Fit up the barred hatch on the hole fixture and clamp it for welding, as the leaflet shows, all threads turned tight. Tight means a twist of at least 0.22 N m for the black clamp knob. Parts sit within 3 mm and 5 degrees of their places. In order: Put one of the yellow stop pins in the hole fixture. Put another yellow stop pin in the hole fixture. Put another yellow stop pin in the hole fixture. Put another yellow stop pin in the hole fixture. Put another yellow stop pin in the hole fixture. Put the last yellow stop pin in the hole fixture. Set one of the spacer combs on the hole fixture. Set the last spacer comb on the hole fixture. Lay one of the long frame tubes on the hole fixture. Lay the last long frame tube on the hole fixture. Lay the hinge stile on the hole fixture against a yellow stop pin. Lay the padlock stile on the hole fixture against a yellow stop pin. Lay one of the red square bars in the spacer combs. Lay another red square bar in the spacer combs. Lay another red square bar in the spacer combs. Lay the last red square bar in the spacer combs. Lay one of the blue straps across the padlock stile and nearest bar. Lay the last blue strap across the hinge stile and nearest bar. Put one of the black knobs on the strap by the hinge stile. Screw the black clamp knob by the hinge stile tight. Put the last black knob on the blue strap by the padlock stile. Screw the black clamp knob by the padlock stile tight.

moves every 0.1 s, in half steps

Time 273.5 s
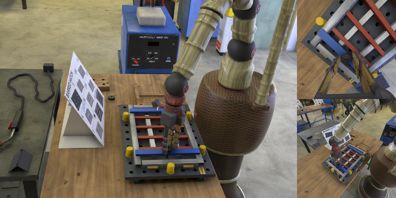C531 R537707500500600500549500587044e582563560

R501496502498396501500
R502496503500398500500
R502496503499404498500
R502496503499440498500
hold
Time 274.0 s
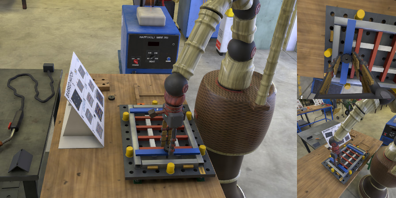C531 R537707500501600499468501595044e582563561

hold
R504496502500500500460
R501496502500500500460
R501498502498500501460
hold
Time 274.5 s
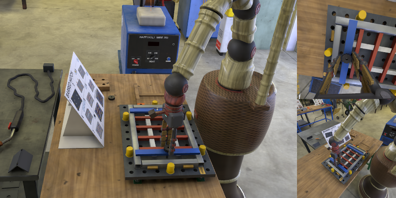C531 R537707500501600499467501594043e582563561

R502496503
R502494503500500500463
hold
hold
R503494500500508500500
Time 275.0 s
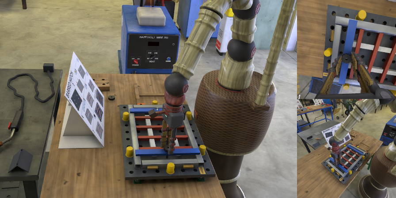C531 R537707500500600499466501594034e582563561

R503494500500544500500
R503496500500582500500
R501496502502600499500
R501496502502604499500
R501496502503604500500
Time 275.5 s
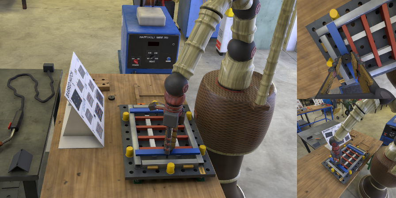C531 R537707500500600499536501593034e582563561

R501496502503604500500
R501496502502604499500
R501496502502602499500
R502496503502602499500
R502496503502604499500
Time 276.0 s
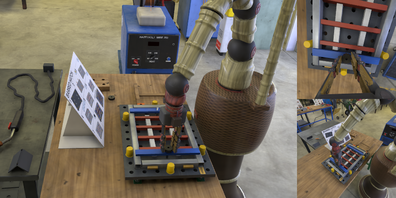C531 R537707500499600499597501522034e582563561

R502496503502604499500
R502496503500604497500
R502496503500604497500
R502496503500604497500
R502496503499604498500
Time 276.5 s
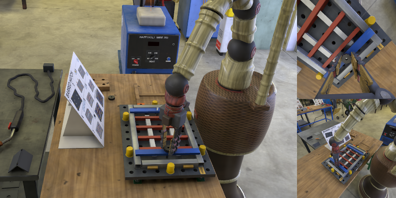C531 R536707500500600499573500431034e582563561

R502496503499604498500
R502496503499602498500
R504496502499602498500
R504496502499604498500
R504496502500604500500
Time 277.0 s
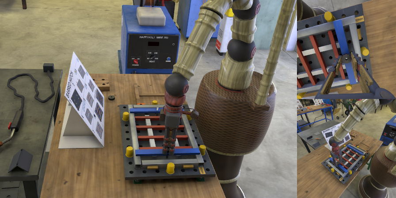C531 R536707500500600500483500401034e582563561

R504496502500604500500
R504496502500604500500
R504496502500602500500
R504496502500602500500
R504496502500604500500
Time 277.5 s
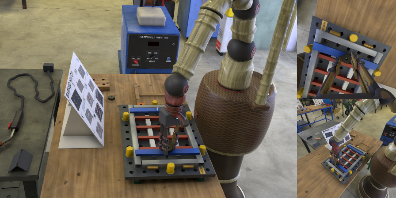C531 R537707500500600499409500459034e582563561

R504496502500604500500
R504496502500604500500
R503496500500596500500
R503496500500560500500
hold
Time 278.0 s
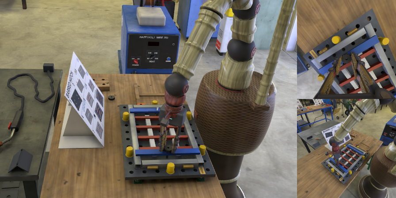C531 R537707500500600499409500541034e582563561

hold
R503496500500500500500
hold
hold
R503496500500498500510
R503496500500498500509
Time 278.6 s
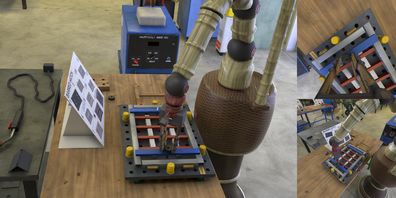C531 R537707500500600499409500542034e582563561

hold
hold
hold
hold
R501496504500492500500
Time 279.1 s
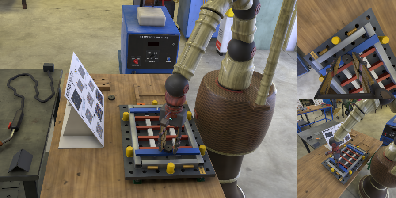C531 R537707500500600499409500541043e582563560

R502496503500456500500
R502494503499418498500
R502494503499400498500
R501496502500398500500
R501498502498398501500
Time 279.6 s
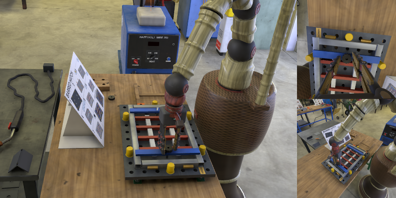C531 R537707500500600500407500463043e582563561

R502496503498396501500
R501496504500396500500
R502496503500396500500
R501498502500398500500
R501496502500398500500
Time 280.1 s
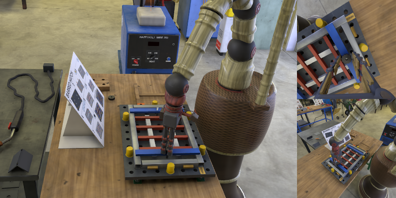C531 R537707500500600500479500402043e582563561

R501496502499396498500
R502496503499396498500
R501496504498398501500
R501496502498398501500
R501496502500396500500
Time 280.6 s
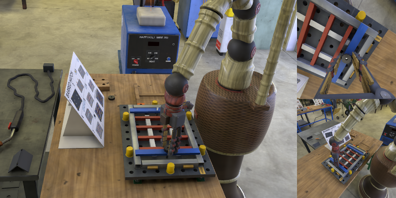C531 R537707500500600499569499428043e582563561

R501498502500396500500
R501496502500398500500
R502496503500398500500
R502496503498396501500
R504496502497396500500
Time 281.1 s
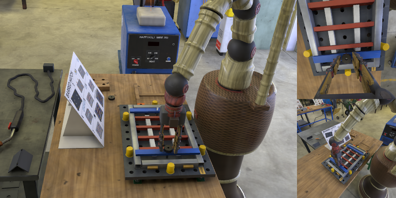C531 R537707500500600499598500518043e582563561

R503496500500398500500
R501496502500398500500
R501498502500396500500
R501496502498396501500
R502496503497398500500
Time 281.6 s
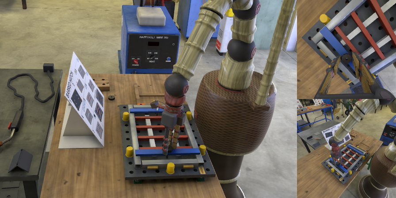C531 R537707500500600499540501592043e582563560

R502496503499398498500
R502496503500396500500
R503496500498404501500
R504496502498440501500
hold
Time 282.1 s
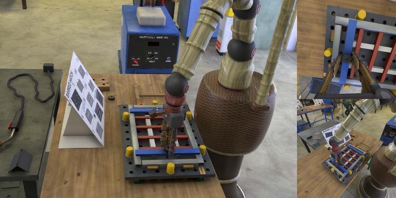C531 R537707500500600499467501594043e582563561

R502496503500498500500
R501498502500500500460
R501498502500500500460
R501496502500500500460
hold
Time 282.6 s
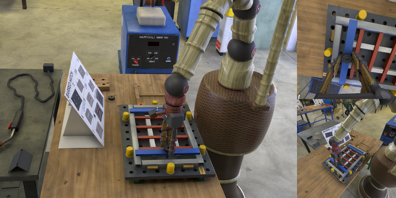C531 R537707500500600499466501594040e582563561

hold
R502496503500500500464
hold
hold
R501496502500508500500
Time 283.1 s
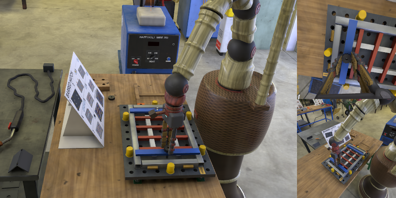C531 R537707500500600500467501594034e582563561

R501496502500544500500
R501496502500582500500
R501496502500600500500
R501496502500604500500
R502496503500604500500
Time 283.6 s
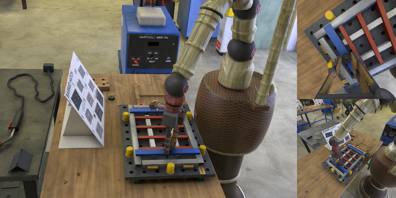C531 R537707500500600499545501589034e582563561

R502496503500602500500
R502496503502602499500
R502496503502604499500
R502496503502604499500
R502496503502604499500
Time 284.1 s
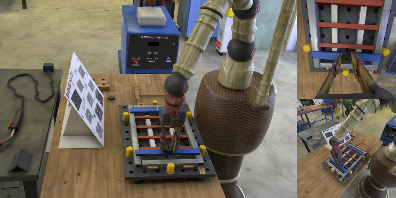C531 R536707500500600499599500512034e582563561

R502496503502604499500
R502496503502602499500
R502496503502602499500
R504496502502604499500
R504496502500604500500
